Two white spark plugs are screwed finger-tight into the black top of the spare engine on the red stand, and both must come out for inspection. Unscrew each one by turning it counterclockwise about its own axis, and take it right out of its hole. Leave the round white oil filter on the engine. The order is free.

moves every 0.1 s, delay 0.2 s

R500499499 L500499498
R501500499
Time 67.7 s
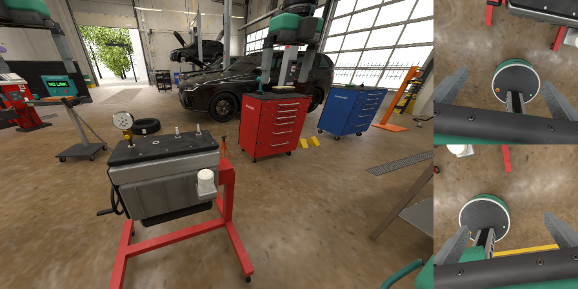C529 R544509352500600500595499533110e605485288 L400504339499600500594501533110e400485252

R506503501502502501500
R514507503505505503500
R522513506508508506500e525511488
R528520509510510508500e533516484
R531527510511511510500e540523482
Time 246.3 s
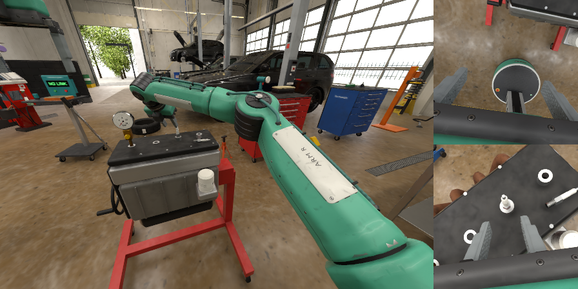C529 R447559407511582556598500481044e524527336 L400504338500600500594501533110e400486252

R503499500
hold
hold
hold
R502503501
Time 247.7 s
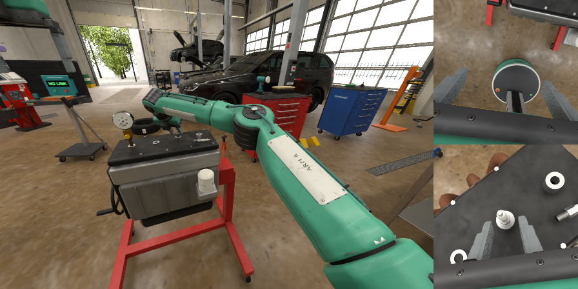C529 R450573416511582556598499481038e524536339 L400504338500600500594501533110e400486252

R501501500
hold
hold
hold
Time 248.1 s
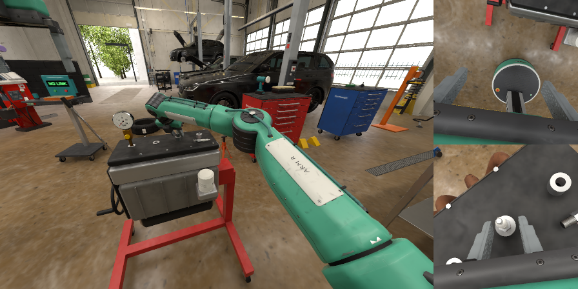C529 R450577419511582556598500481038e524538340 L400504338500600500594501533110e400486252

R501499499500500500462
hold
R500499499500499501500
R502499498500497501500
R502498498500491500500e511497503
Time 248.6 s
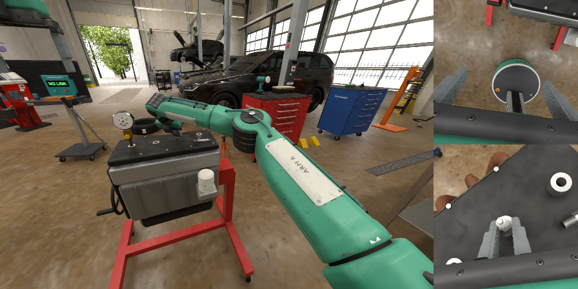C529 R450577419511582556598500481016e524539339 L400504338500600500594501533110e400486252

R502498497500484500500
R502497497500476500500
R502497497500470500500
R503496497500467499500
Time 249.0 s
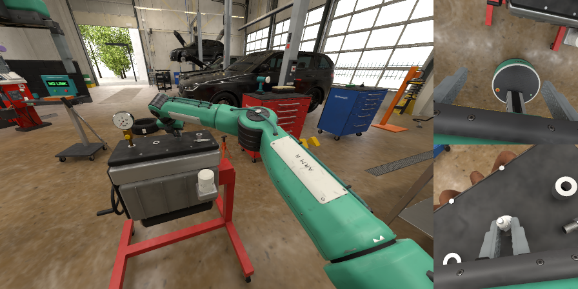C529 R450577419503582558600500494016e530538341 L400504338500600500594501533110e400486252

R503496497500465499500e531509508
R503496498500464500500e527511507
R504496498500464500500
R504496498500465500500
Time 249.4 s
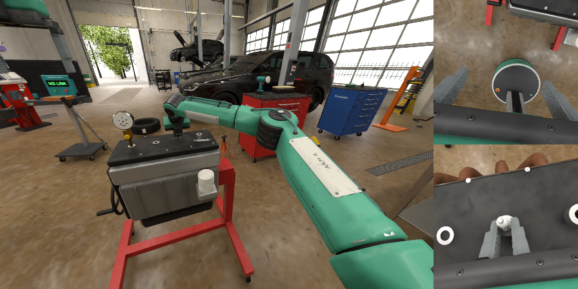C529 R450577418477582553592500539016e545540345 L400504338500600500594501533110e400485251

R504496498500466500500
R504496499501466500500
R504496499501465500500
R504497499501466500500
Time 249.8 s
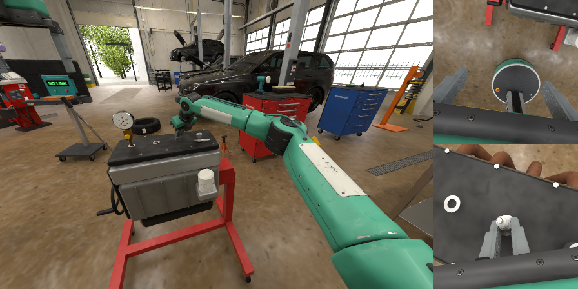C529 R450577418454582534560501580016e552547348 L400504338500600500594501533110e400485251

R503497500501469500500
R503498500501474500500
R503499500501481500500
R503499500501488500500
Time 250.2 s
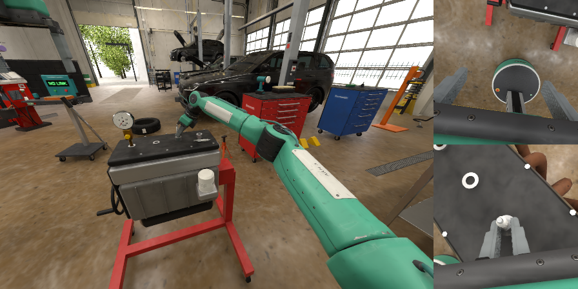C529 R450577418443582508515501599016e544553348 L400504338500600500594501533110e400485251

R503499500501494500500
hold
hold
R503499500501502500521
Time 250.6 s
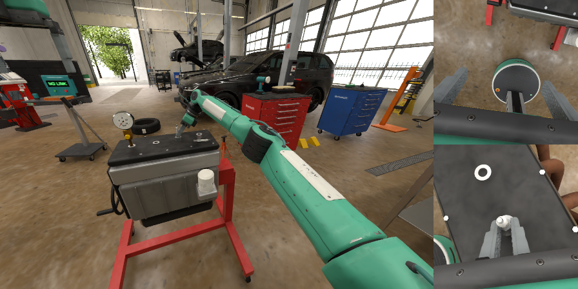C529 R450577418443582496494501600016e534552346 L400504338500600500594501533110e400486252

R503498500500506500500
R504496499500516500500e527499505
R504495497501526500500e539496507
R504495496500536500500e539491504 Le504500504
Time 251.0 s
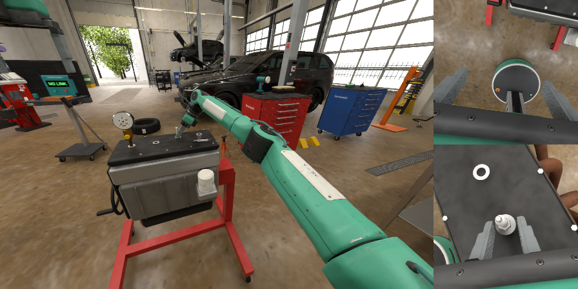C529 R450577419443582498498501600037e536552346 L400504338499600500594501533110e400486252

R502496496500543500500e526484499
R501496496500547500500 L501499499
R499498496500547500500 L500500499
R498499497500549500500
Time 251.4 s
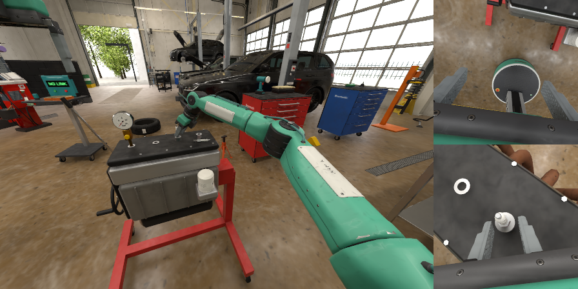C529 R451576418450582526546500589037e551548348 L400504338499600500594501533110e400485252

R498500498500552500500e457479490
R498500499500554500500
R498500500500553500500
R499502501500548500500
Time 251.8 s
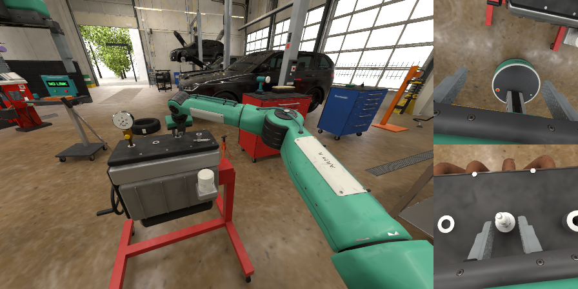C529 R450576417480582553593500536037e544538345 L400504338499600500594501533110e400485252

R501503502500539500500
R503503501500528500463
R503502499500516500500
hold
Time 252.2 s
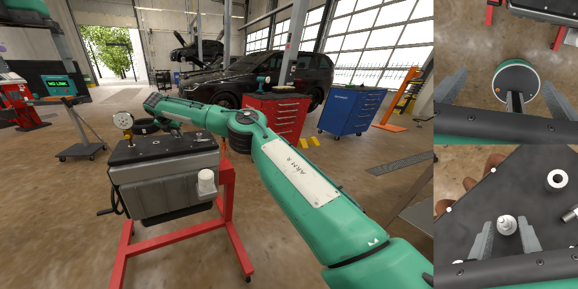C529 R450576419518582555595500469037e518539337 L400504338500600500594501533110e401485252

R502500498500500500500
R502499498500494500500e508496504
R501499498500486500500
R501498497500477500500
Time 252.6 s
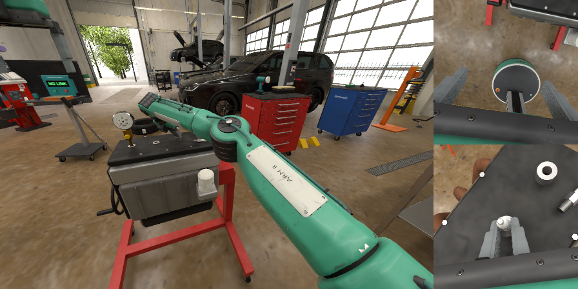C529 R450577419525582552590500457016e512541334 L400504338500600500594501533110e401485252

R501497496499469500500
R502496496499464500500e549494515
R502496495499461500500e547499513
R503496495500460499500e543506512
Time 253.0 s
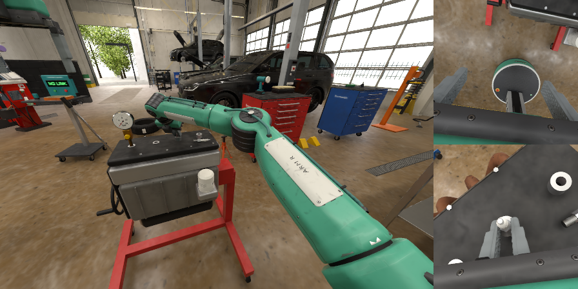C529 R450577418508582557599500486016e526537340 L400504338500600500594501533110e401485251

R503496495500460500500e537513511
R503496496500460500500e530518509
R504495496500459499500e520519507
R504495497500459499500
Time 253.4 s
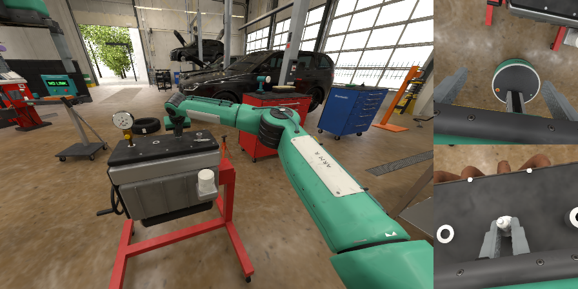C529 R450577418475582552590500543016e546539345 L400504338500600500594501533110e401485251

R505495497500460500500
R504496498500461500500
R504496498500462500500
R503497499501466500500
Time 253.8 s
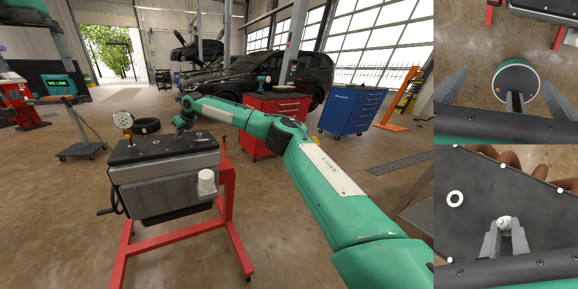C529 R450577418450582529550500586016e552548347 L401504338500600500594501533110e401485251

R503498499501473500500 L501499498
R503499499501482501500
R503499499500490501500
R503499499500497500521
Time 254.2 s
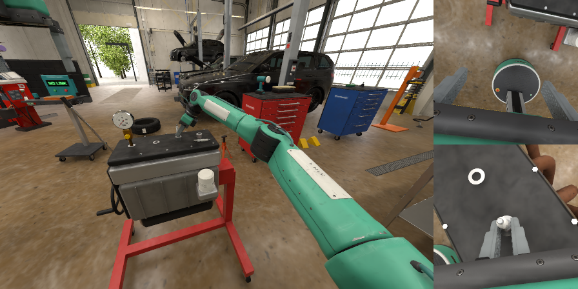C529 R450577418443582502503500600016e540552347 L400504338499600500594501533110e401485251

R503499499500502500500 L502499499
R505498500500511500500
R506496499500521500500e532497507
R507495499500532500500 L502499499
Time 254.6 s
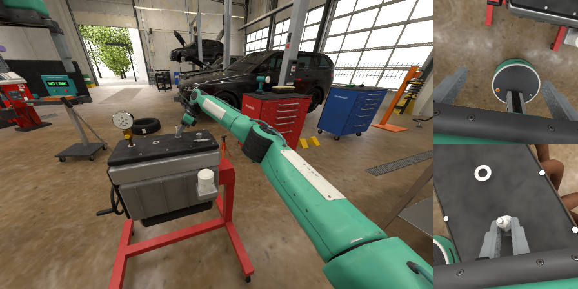C529 R449577418443582497496500600016e536552346 L400504338500600500594501533110e401485252

R507494497500541499500
R503495495500545500500
R499498496500547500500e499475495
R498500497499548500500e483473492
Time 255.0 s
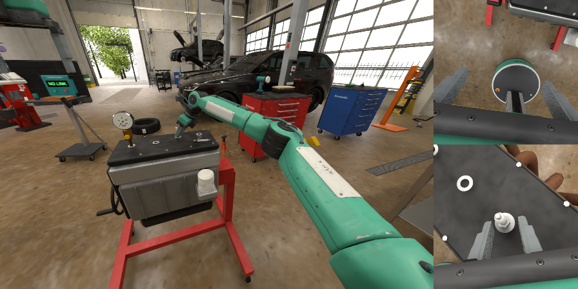C529 R451576418447582522538500592037e551549348 L400504338499600500594501533110e400485252

R497500498499550500500
R499500499500553500500
R499500500500554500500e438491484
R499501500500552500500
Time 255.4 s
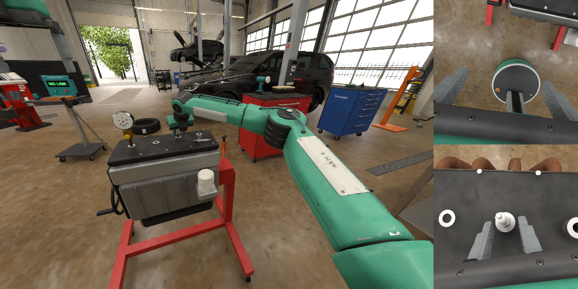C529 R450576418474582551589500545037e546538345 L400504338499600500594501533110e400485252

R499502501500544499500
R501504501500534499463
R502503500500521500500 L501499499
R503502499500510500500
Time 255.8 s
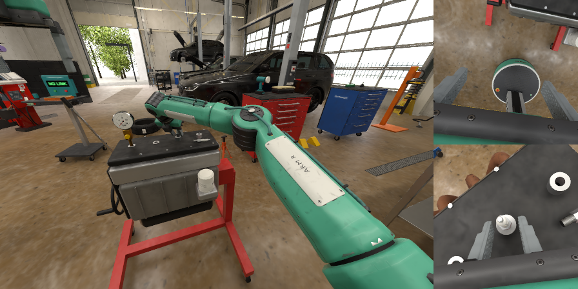C529 R450576418515582555597500474037e520537338 L400504338500600500594501533110e401485252

R502501499500502500500
R502501499500497500500
R502500499500490500500
R501499498500482500500
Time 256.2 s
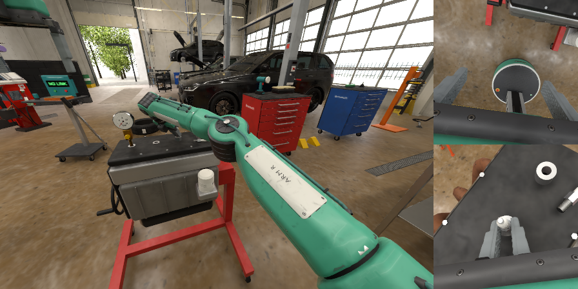C529 R450577419526582552590500456016e509541333 L400504338500600500594501533110e401485252

R501498497499473501500e545488516
R502497496499466501500
R502497496499462500500
R503497496500460499500e545503513
